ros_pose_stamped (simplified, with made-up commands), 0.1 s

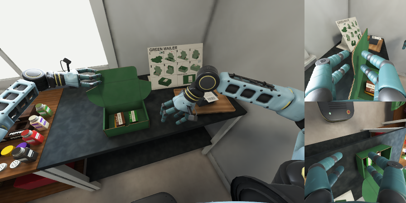R 397 -173 192, 8 42 -91, 15 89 42, 56, tips 18 -36 131, 19 36 131, -19 36 131, -19 -36 131. L 669 116 268, 28 -91 -30, -94 -32 8, 26, tips 18 21 131, 19 -21 131, -19 -21 131, -19 21 131. Base. Head -15 47. Camera 131 -21 612, 66 -18 -73, -26 -97 0
right_pose: {position: {x: 0.3968, y: -0.1733, z: 0.1917}, orientation: {x: 0.080, y: 0.973, z: 0.217, w: 0.021}}
right_gripper: {position: 0.0560}
right_thumb: {thumb_x: 0.0182, thumb_y: -0.0362, thumb_z: 0.1309}
right_index: {index_x: 0.0186, index_y: 0.0361, index_z: 0.1310}
right_middle: {middle_x: -0.0186, middle_y: 0.0360, middle_z: 0.1312}
right_ring: {ring_x: -0.0186, ring_y: -0.0359, ring_z: 0.1308}
left_pose: {position: {x: 0.6692, y: 0.1159, z: 0.2678}, orientation: {x: 0.668, y: -0.450, z: 0.463, w: 0.370}}
left_gripper: {position: 0.0259}
left_thumb: {thumb_x: 0.0183, thumb_y: 0.0212, thumb_z: 0.1312}
left_index: {index_x: 0.0186, index_y: -0.0209, index_z: 0.1312}
left_middle: {middle_x: -0.0186, middle_y: -0.0211, middle_z: 0.1311}
left_ring: {ring_x: -0.0186, ring_y: 0.0206, ring_z: 0.1311}
base: {forward: 0.0000, left: 0.0000, turn_left: 0.000}
head: {pan: -0.261, tilt: 0.820}

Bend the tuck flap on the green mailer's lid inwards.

right_pose: {position: {x: 0.3968, y: -0.1734, z: 0.1916}, orientation: {x: 0.080, y: 0.973, z: 0.216, w: 0.021}}
right_thumb: {thumb_x: 0.0182, thumb_y: -0.0365, thumb_z: 0.1309}
right_index: {index_x: 0.0186, index_y: 0.0358, index_z: 0.1310}
right_middle: {middle_x: -0.0186, middle_y: 0.0367, middle_z: 0.1312}
right_ring: {ring_x: -0.0186, ring_y: -0.0364, ring_z: 0.1309}
left_pose: {position: {x: 0.6682, y: 0.1055, z: 0.2678}, orientation: {x: 0.667, y: -0.451, z: 0.463, w: 0.370}}
left_gripper: {position: 0.0262}
left_thumb: {thumb_x: 0.0183, thumb_y: 0.0214, thumb_z: 0.1313}
left_index: {index_x: 0.0186, index_y: -0.0215, index_z: 0.1313}
left_middle: {middle_x: -0.0186, middle_y: -0.0214, middle_z: 0.1313}
left_ring: {ring_x: -0.0186, ring_y: 0.0209, ring_z: 0.1311}
